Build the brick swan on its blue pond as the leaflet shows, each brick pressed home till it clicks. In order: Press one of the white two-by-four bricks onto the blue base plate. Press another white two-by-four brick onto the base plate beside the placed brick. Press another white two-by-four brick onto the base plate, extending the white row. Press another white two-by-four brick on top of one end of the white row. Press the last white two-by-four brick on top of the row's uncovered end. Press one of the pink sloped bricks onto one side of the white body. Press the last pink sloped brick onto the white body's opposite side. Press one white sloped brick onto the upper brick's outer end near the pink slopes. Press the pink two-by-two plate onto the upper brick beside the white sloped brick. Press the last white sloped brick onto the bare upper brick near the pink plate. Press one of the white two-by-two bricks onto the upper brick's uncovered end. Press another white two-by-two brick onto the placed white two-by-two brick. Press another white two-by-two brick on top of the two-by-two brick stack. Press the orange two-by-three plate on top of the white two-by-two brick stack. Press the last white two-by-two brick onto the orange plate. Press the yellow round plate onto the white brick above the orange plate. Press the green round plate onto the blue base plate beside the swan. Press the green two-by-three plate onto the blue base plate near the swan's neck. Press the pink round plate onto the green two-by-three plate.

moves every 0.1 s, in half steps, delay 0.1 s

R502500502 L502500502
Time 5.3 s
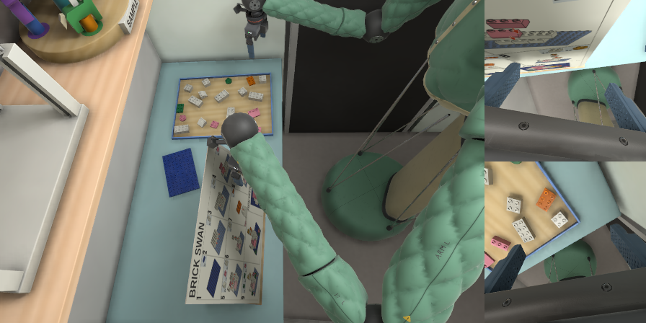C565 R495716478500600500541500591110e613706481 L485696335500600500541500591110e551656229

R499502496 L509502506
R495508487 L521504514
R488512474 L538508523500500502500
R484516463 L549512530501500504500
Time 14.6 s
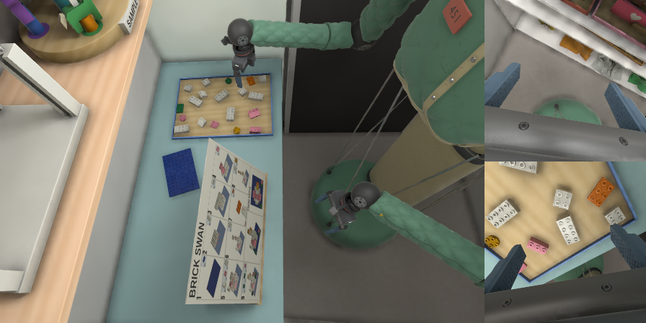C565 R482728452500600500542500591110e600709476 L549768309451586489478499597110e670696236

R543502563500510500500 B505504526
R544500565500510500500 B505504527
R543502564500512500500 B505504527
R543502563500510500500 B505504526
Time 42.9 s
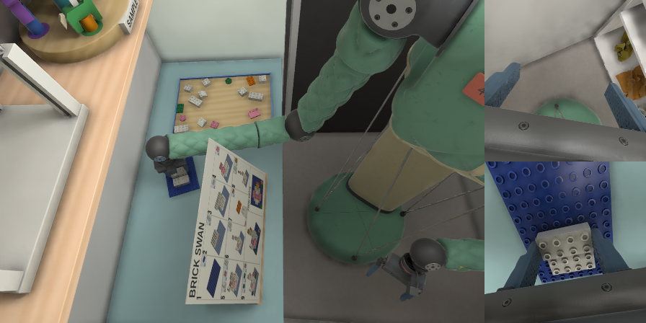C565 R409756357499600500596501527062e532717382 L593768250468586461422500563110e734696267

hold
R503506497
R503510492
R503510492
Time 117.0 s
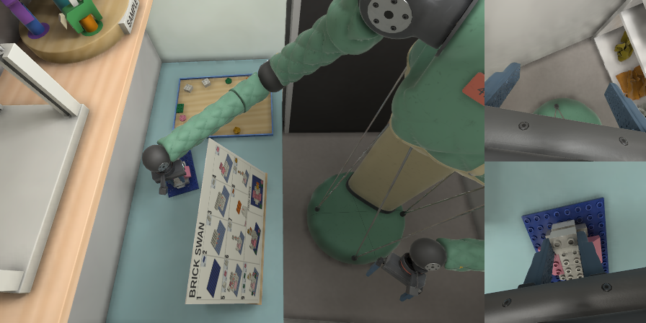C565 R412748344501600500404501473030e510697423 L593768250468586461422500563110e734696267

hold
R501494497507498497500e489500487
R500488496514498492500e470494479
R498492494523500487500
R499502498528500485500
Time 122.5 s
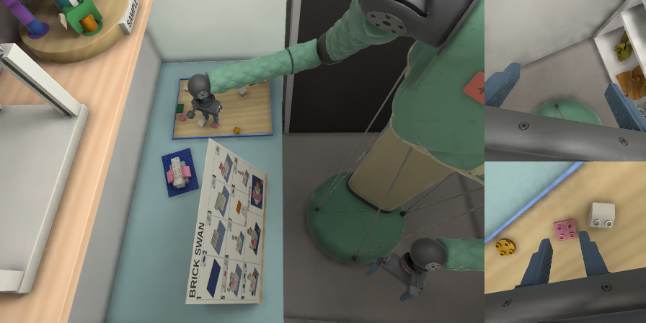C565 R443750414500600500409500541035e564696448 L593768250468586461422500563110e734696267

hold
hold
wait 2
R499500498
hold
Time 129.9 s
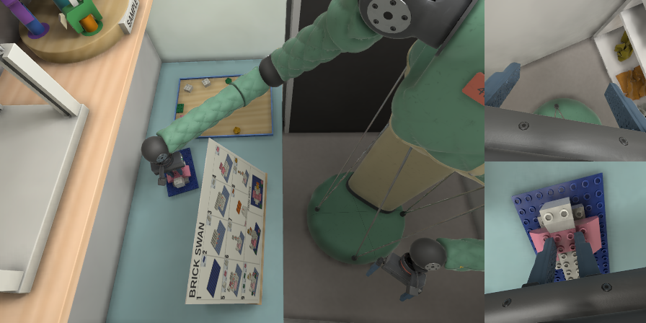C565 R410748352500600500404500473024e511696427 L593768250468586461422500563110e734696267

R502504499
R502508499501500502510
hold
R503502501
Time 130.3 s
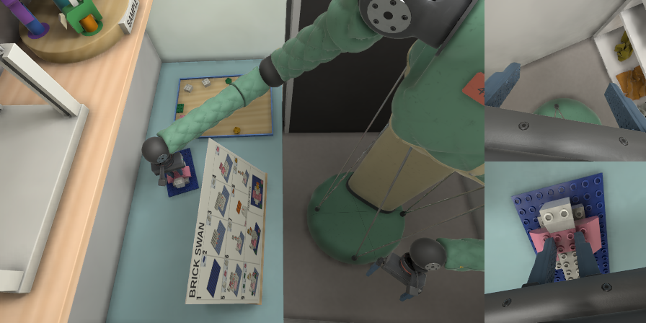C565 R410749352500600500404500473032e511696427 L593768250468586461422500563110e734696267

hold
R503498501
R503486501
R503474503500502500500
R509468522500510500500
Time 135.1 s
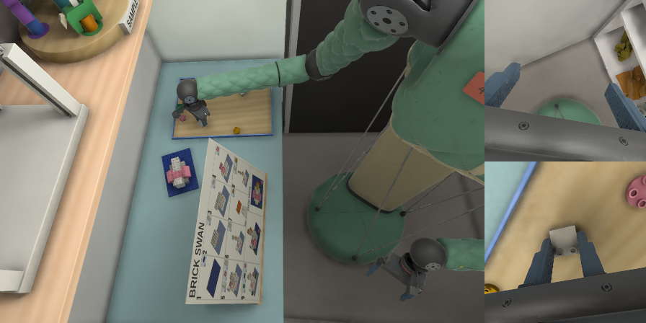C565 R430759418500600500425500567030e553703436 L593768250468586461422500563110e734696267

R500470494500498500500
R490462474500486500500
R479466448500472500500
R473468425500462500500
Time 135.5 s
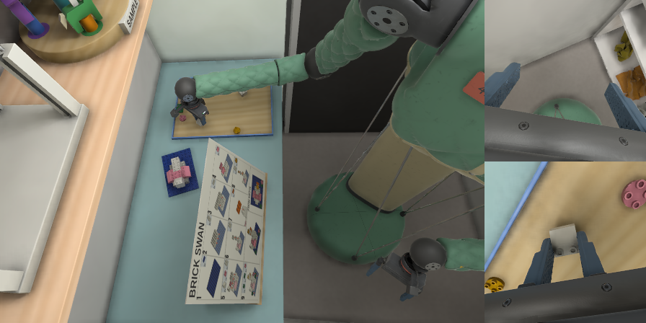C565 R429754415500600500423500564030e552702438 L593768250468586461422500563110e734696267

R466470408500454500500
R463474401500450500500e431488499
R463478401498448501500e427488494
R462480399498448501500e425486491
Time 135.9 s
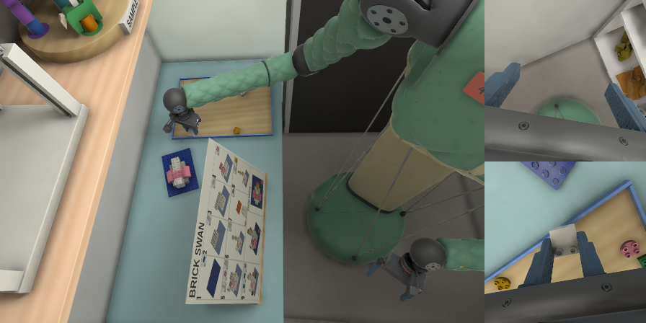C565 R422748397500600501407500536030e540699439 L593768250468586461422500563110e734696267

R462480399498448501500e420482488
R463484401500450500500e420482482
R464488404500452500500
R469492416498456501500
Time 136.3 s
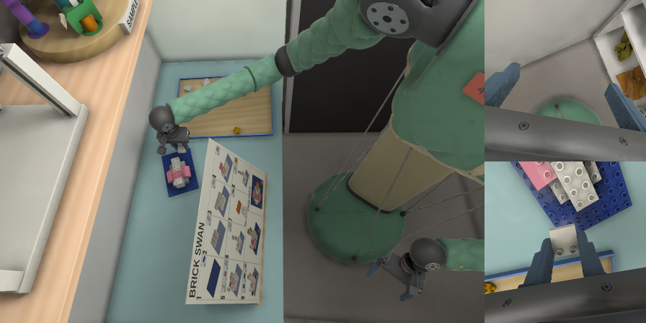C565 R413744376500600500400500500030e523695437 L593768250468586461422500563110e734696267

R475500432498464501500
R488512458498478501500
R497520482
R502516495
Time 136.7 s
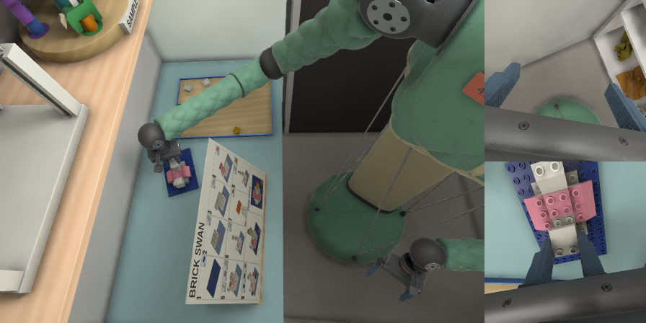C565 R408744362500600500403500474030e511692433 L593768250468586461422500563110e734696267

R502506499
hold
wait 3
R503500503
R503500503500498500500
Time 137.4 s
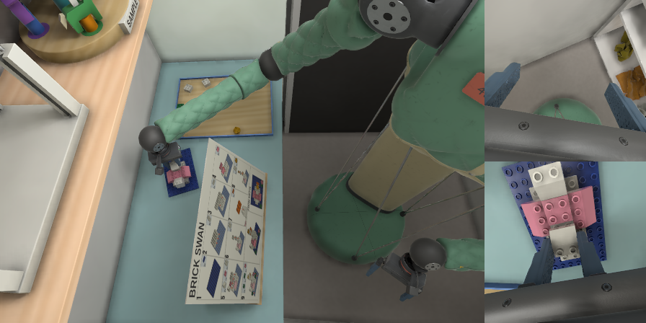C565 R408746361500600500404500473030e511693432 L593768250468586461422500563110e734696267

hold
hold
R504506499
R503510497
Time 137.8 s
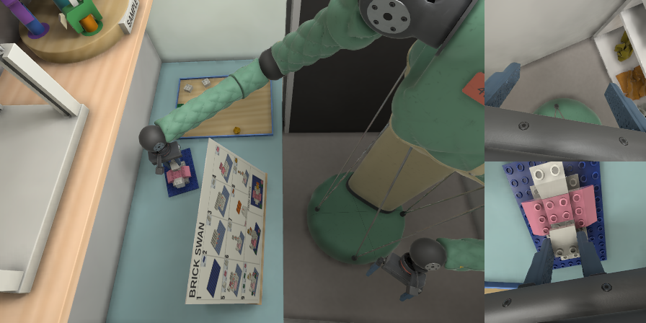C565 R408746362500600500404500473030e511693433 L593768250468586461422500563110e734696267

R503510497
R503504497
R504504499
R502504499
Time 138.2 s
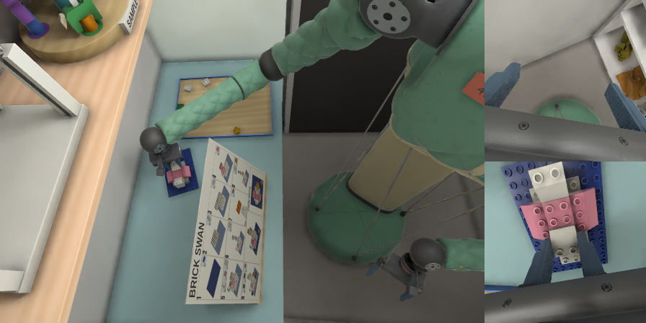C565 R408748361500600500404500473030e511693432 L593768250468586461422500563110e734696267

R503508501
R503512501
R503516501
R503522501e507508491
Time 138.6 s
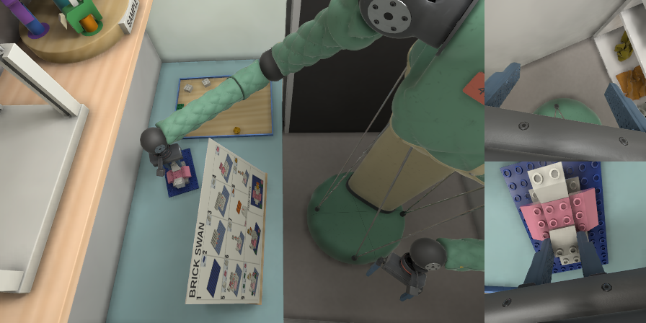C565 R408748361500600500404500473030e511693432 L593768250468586461422500563110e734696267

R503526501e507510491
R503526503
hold
R503524503
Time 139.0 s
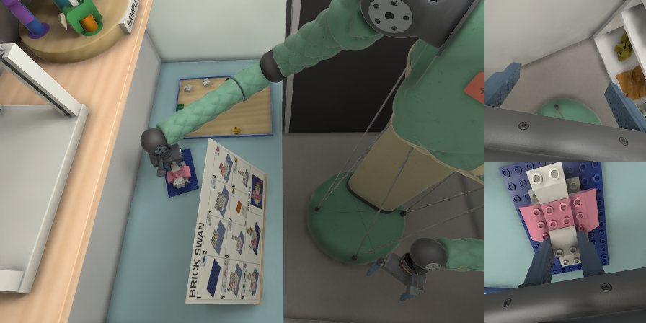C565 R408749361500600500404500473030e512694431 L593768250468586461422499563110e734696267

R503516503
R503506503
R503500501
R503494501
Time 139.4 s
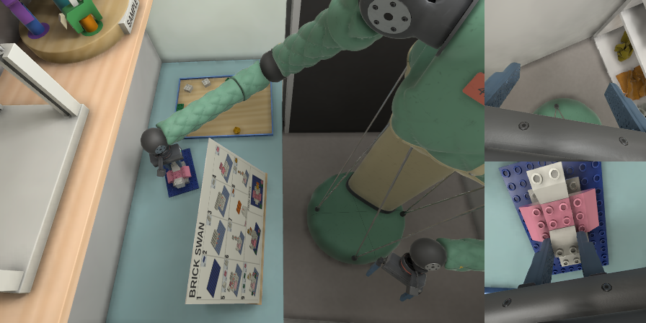C565 R408749361500600500404500473030e512694431 L593768250468586461422500563110e734696267

R503492501
hold
hold
hold
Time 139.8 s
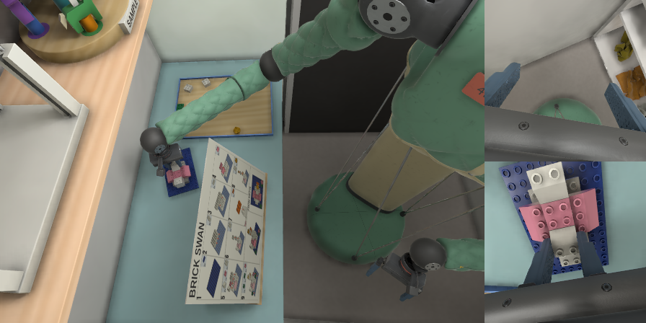C565 R408748361500600500404500473030e512694431 L593768250468586461422500563110e734696267

R503504501
R503508501500500500510
hold
hold
hold
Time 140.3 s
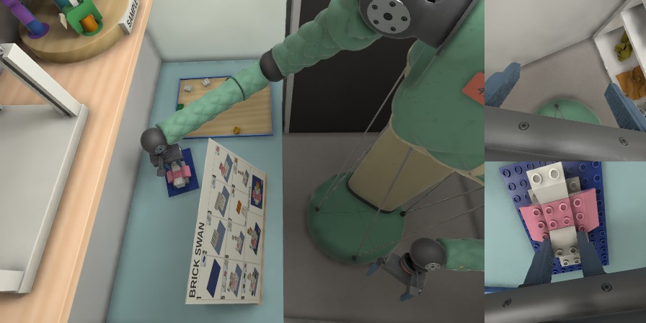C565 R408749361500600500404500473039e512694431 L593768250468586461422500563110e734696267

R502498499
R502484499
R502468506
R509468533501498502500
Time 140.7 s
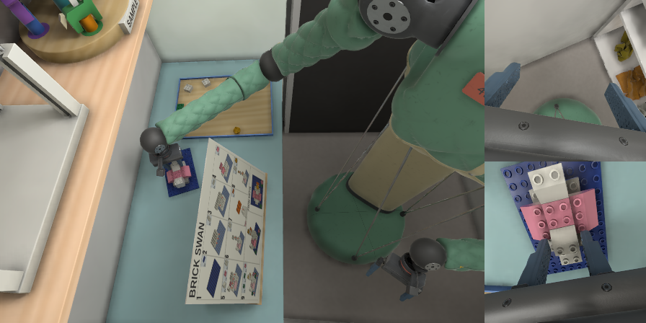C565 R408747361500600500404500473040e512693432 L593768250468586461422500563110e734696267

R516478562500496500500e526484544
R522486588500494500500e538480558
R523494603500492500500e543476565
R524500611500492500500e549472569
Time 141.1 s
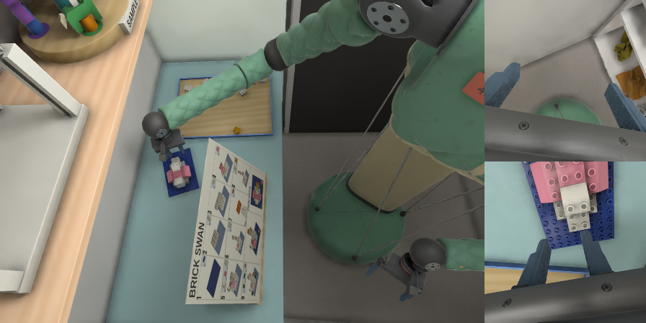C565 R411743375500600500405500470040e516690440 L593768250468586461422500563110e734696267

R526500615500492500500e550470566
R526502610500492500500e549470560
R527502612500492500500e551470557
R526504610500492500500e548470552
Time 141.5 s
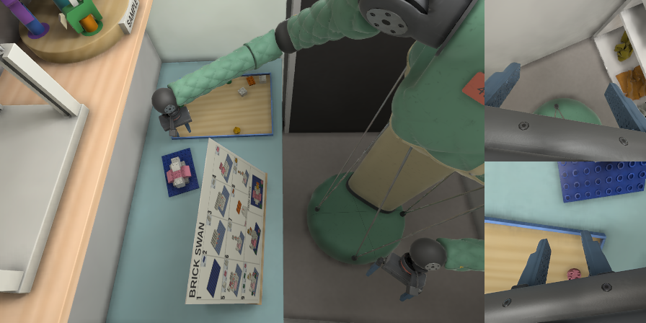C565 R416743398500600499407500464040e526684454 L593768250468586461422500563110e734696267

R526506615500492500500e548468552
R524506611502492499500e546468546
R524506611503492501500e545470543
R525506613501492502500e546468540
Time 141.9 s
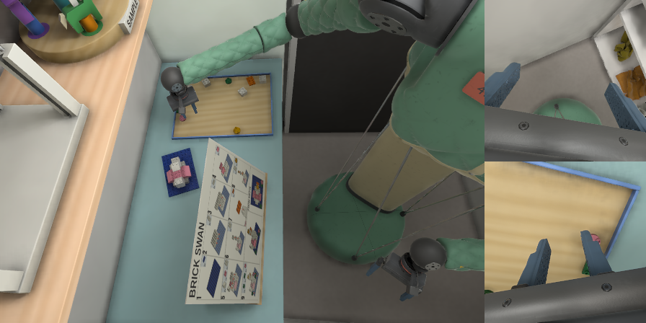C565 R421744422500600500409500458040e536677465 L593768250468586461422500563110e734696267

R526506610500492500500e543470537
R526508610500492500500
R527512612500492500500
R526510610500494500500
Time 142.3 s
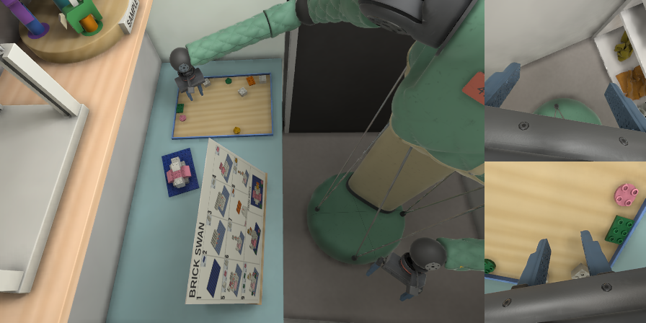C565 R426746446500600499412499453040e545671473 L593768250468586461422500563110e734696267

R523510607502494499500
R520514593503494501500e523482515
R517514577501494502500e519488510
R513518551500496500500e510494505
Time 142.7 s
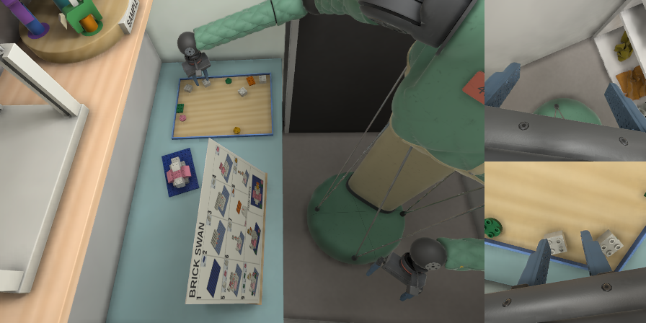C565 R430748467500600499414499449040e551665478 L593768250468586461422500563110e734696267

R507518529e503500501
R504514511
hold
hold
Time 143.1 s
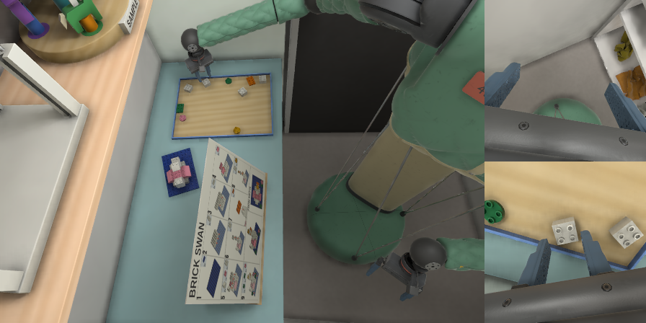C565 R432751473500600499415500448040e553665478 L593768250468586461422500563110e734696267

hold
hold
hold
R499500496
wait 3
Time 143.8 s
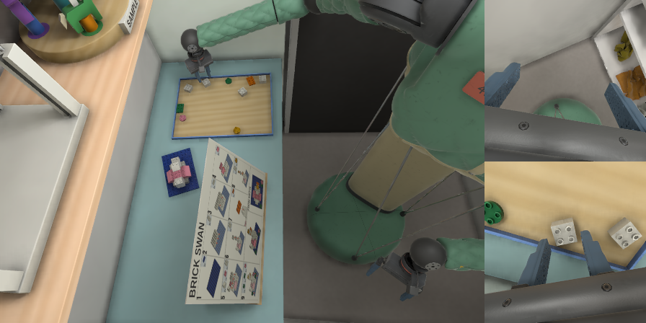C565 R431751472500600500415500448040e553665478 L593768250468586461422500563110e734696267

R502512499
R502524499500498500500
R502530499
R502530499
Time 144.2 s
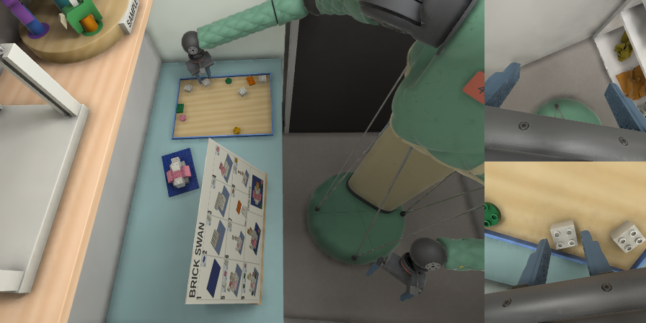C565 R431754472500600499415500447040e552666478 L593768250468586461422500563110e734696267

R504526499
R502520499
hold
hold
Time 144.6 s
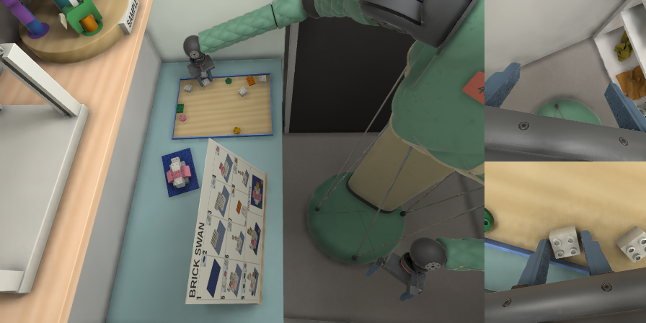C565 R431759472500600499415500447040e551667476 L593768250468586461422500563110e734696267

hold
R502500499501500502460
hold
hold
hold
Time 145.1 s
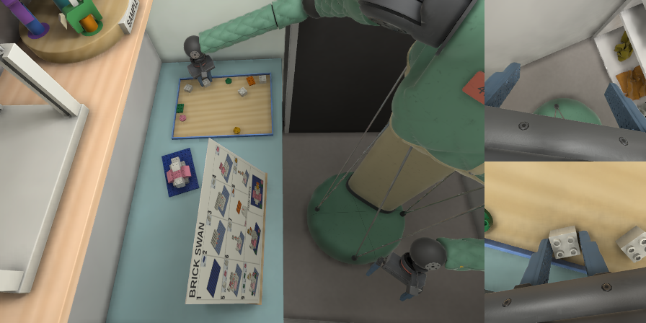C565 R431759472499600500415499447031e552668476 L593768250468586461422500563110e734696267

hold
hold
R501486497
R499470492
R495466470500502500500
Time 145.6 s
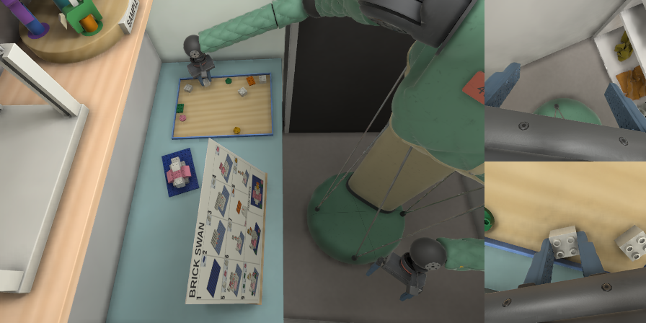C565 R431757472499600500415499447030e552667476 L593768250468586461422500563110e734696267

R487472441500504500500
R480478416502506499500e481518484
R475480404500508500500
R474482396500508500500
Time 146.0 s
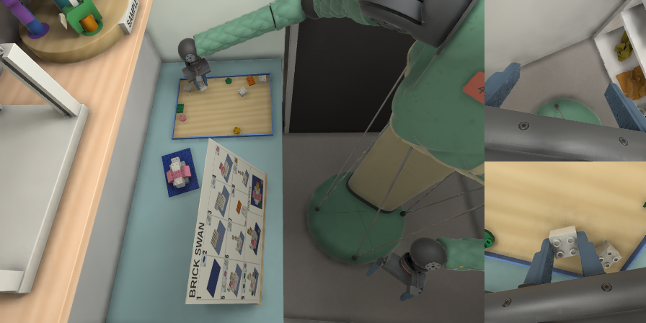C565 R428751459499600500413500450030e550668476 L593768250468586461422500563110e734696267

R476484396500508500500
R475484394500508500500
R475486392498508501500e461530466
R477488397500508500500e461532462
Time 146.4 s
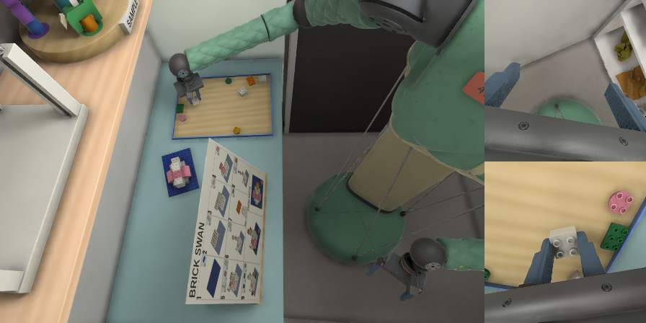C565 R423748437499600501410500455030e543673471 L593768250468586461422500563110e734696267

R476488396500508500500
R475488392500508500500
R475488394498508501500
R476490396498508501500e454528454
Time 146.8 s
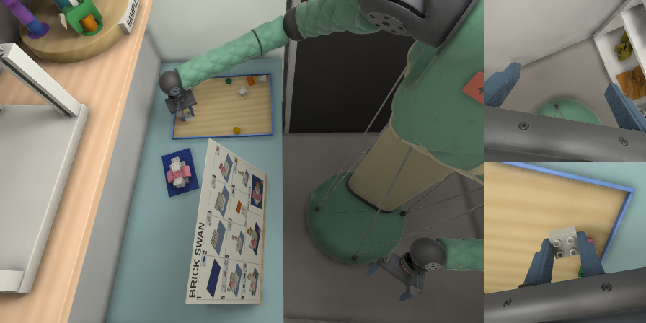C565 R417745415499600501408500461030e534679463 L593768250468586461422500563110e734696267

R475490394500508500500e453530447
R475490394500508500500e450528444
R475492394500508500500e449526443
R476494396498508501500e451526442
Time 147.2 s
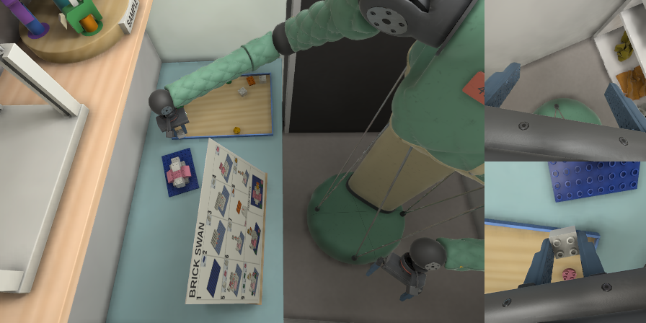C565 R411743393499600500406500467030e524684452 L593768250468586461422500563110e734696267

R477496399498508501500e453526441
R480500411498506501500e460522443
R486506430500506500500
R493514455
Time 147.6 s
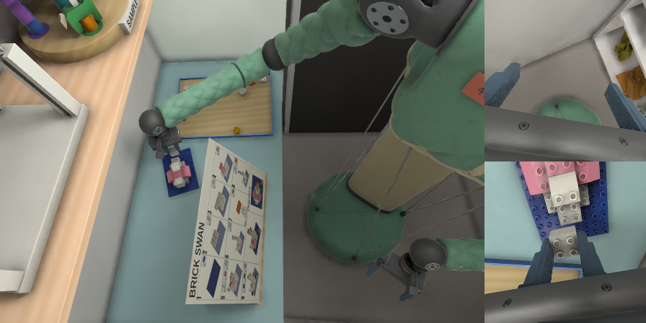C565 R406743373500600500404500471030e514689440 L593768250468586461422500563110e734696267

R498520479
R500514496
R502506499
hold
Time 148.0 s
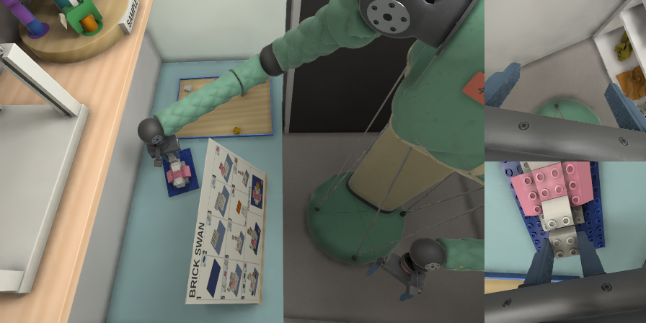C565 R405746369499600500404499473030e512691436 L593768250468586461422500563110e734696267

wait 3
R503498503
hold
hold
R503500501
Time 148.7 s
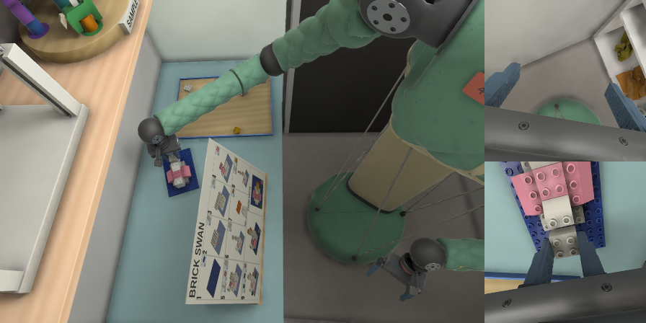C565 R406746369499600500404499472030e512691436 L593768250468586461422500563110e734696267

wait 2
R503504497
R506508493
R504508494
R503506497
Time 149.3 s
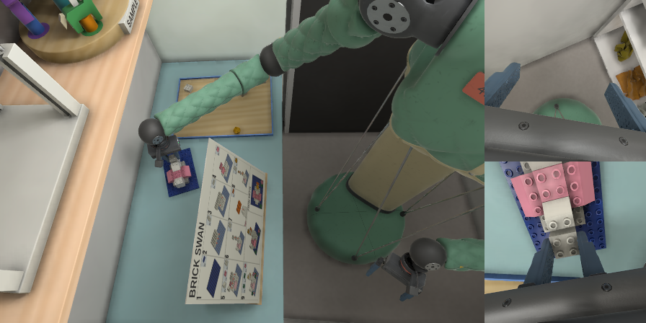C565 R406747368500600500404500472030e512691435 L593768250468586461422500563110e734696267

R504506499
R504506500
R503508501
R503512501
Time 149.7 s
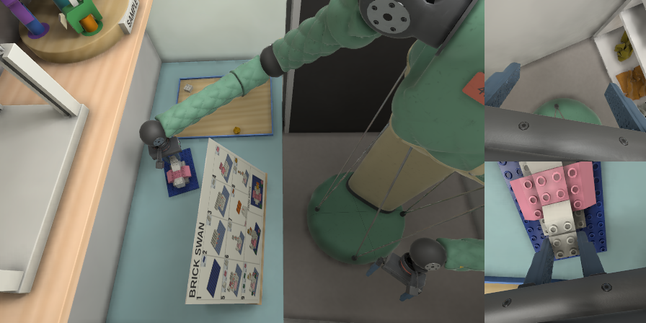C565 R406748368499600500404499472030e512692435 L593768250468586461422500563110e734696267

R503516501
R503522501
R503526501
R503526501
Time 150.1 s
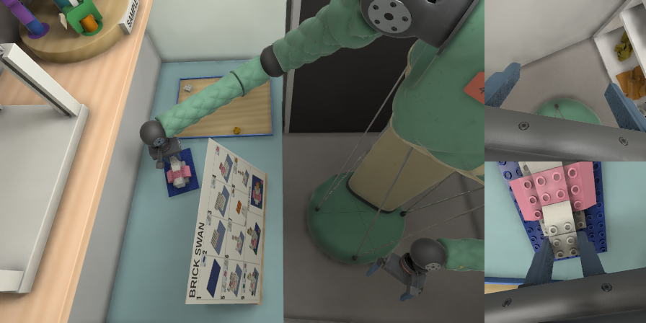C565 R406749368499600500404499472030e512692435 L593768250468586461422499563110e734696267

hold
hold
R503516501
R503506503
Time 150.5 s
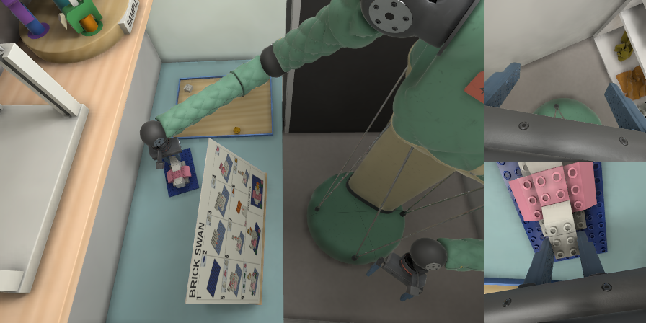C565 R406749368499600500404499472030e512692435 L593768250468586461422499563110e734696267

R503500501
R503494501
R503492501
hold
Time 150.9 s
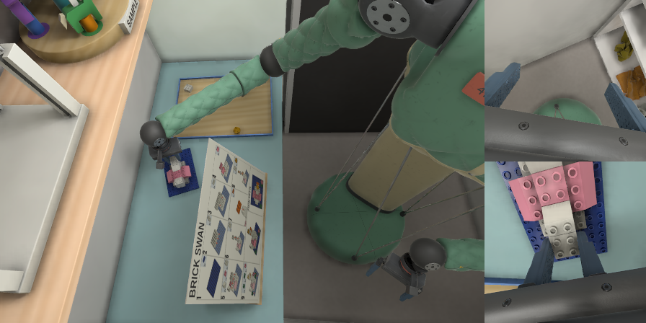C565 R406749368499600500404500472030e512692435 L593768250468586461422500563110e734696267

hold
hold
R502504499
R502508499501500502510
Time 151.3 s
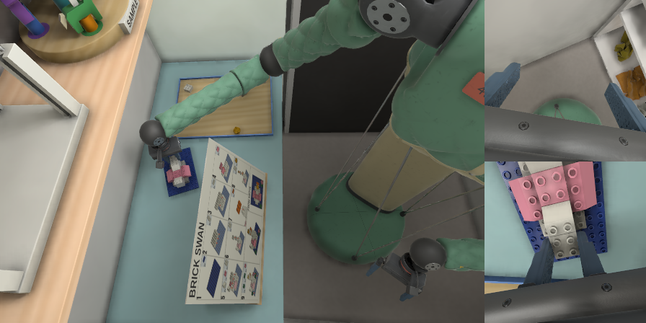C565 R406748368499600500404500472030e512691435 L593768250468586461422500563110e734696267

hold
R503502501500500500500
hold
R503498501
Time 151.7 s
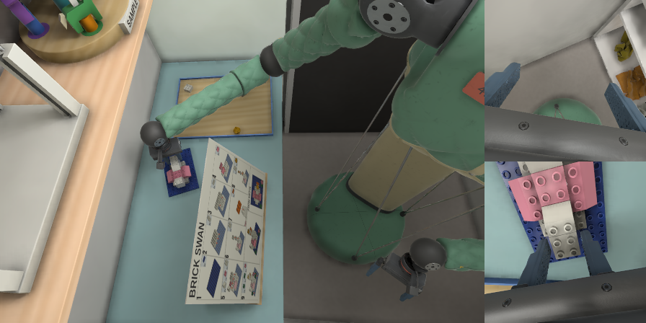C565 R406749368499600500404499472040e512691435 L593768250468586461422500563110e734696267

R503484501e502502499
R506468504500502500500
R517460517500508500500
R532464539500516500500
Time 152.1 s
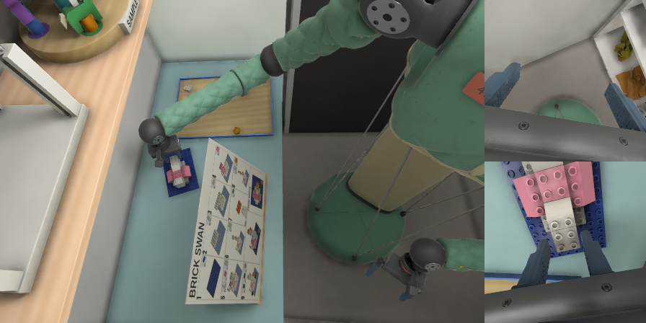C565 R407745369499600500404499474040e513691436 L593768250468586461422500563110e734696267

R551474564500524500500
R566490581500530500500e586512537
R574498589500534500500e599514534
R574504589500536500500e602512531
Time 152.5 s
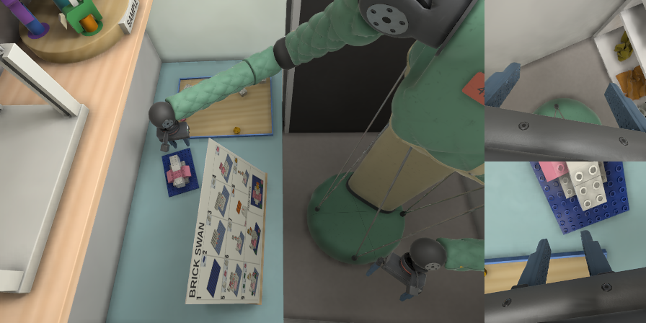C565 R417741383499600500400499492040e524692443 L593768250468586461422500563110e734696267

R572504590500536500500e601508527
R574506589500536500500e601506521
R574506589500536500500e599504517
R571508588500534500500e598502513
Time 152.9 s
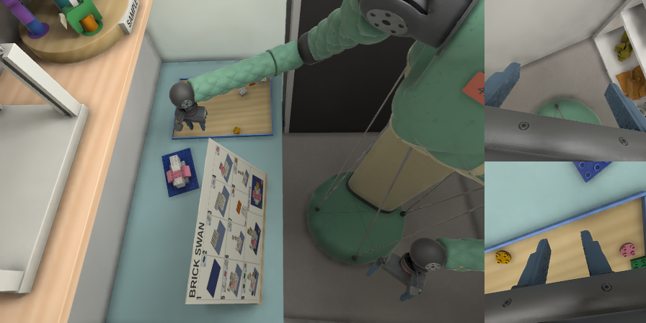C565 R433741401499600500402499518040e546694448 L593768250468586461422500563110e734696267

R571510588501534497500e594502508
R575510591501536497500
R571512588500536500500
R572512590500536500500
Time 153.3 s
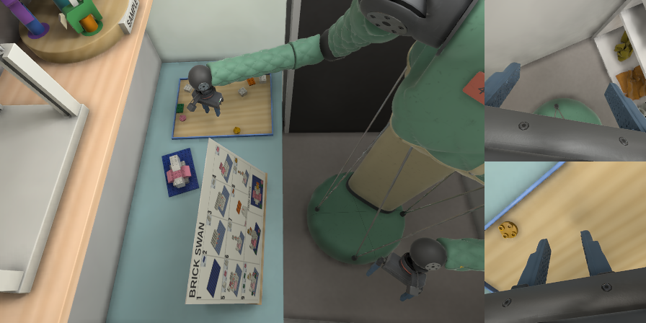C565 R447743420500600500410500543040e566694451 L593768250468586461422500563110e734696267

R570512586500534500500e585496492
R571514588502534499500e583498487
R571516588502534499500
R568516585500534500500
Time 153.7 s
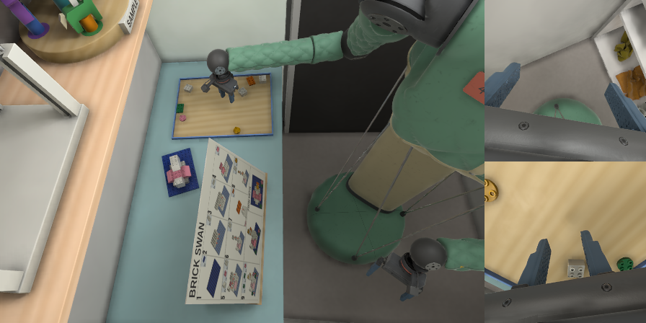C565 R462745439500600500423500564040e585693449 L593768250468586461422500563110e734696267

R562518576500530500500
R549520560502524499500
R533520541502518499500
R518520523500510500500
